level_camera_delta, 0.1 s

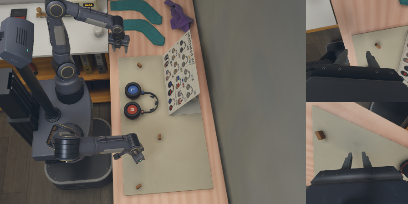R -70 1624 499, 6 100 2, -52 1 85, 29. L -173 1563 1108, 0 100 0, 98 0 -18, 58. Base. Camera 1706, 1 90 45, 100 -1 0

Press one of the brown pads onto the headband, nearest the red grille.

R506504437498494503500 L500500500 B500500500
